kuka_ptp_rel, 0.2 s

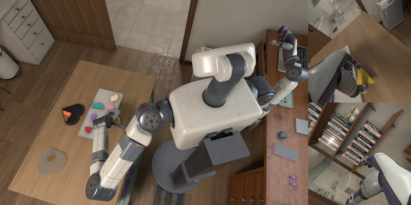R joints -5 15 75 137 77 -67 65, 347 -491 468, 87 48 9, 48 -88 3, 96, tips 15 -12 123, 21 106 124, 4 106 125, -13 107 122, -28 104 102. L joints -52 44 22 121 65 -41 -32, 283 380 38, 0 0 -100, -88 48 0, 26, tips 15 -18 124, 15 -75 125, 6 -43 64, -10 -41 57, -21 -41 52. Torso joints 852. Base. Camera -196 283 1164, 43 -12 -90, -26 -97 1

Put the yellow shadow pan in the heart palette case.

R: PTP_REL {A1 0.03, A2 0.01, A3 -0.12, A4 0.07, A5 -0.15, A6 0.02, A7 0.09}
L: PTP_REL {A1 1.93, A2 -1.81, A3 4.05, A4 -0.25, A5 -4.15, A6 -2.76, A7 9.53}
L: GRIP(11.3)
L: SET_thumb({thumb_x -0.1, thumb_y 1.1, thumb_z 0.1})
L: SET_index({index_x 0.0, index_y -1.1, index_z 0.0})
L: SET_middle({middle_x -0.1, middle_y -1.0, middle_z -0.4})
L: SET_ring({ring_x -0.9, ring_y -1.7, ring_z -0.8})
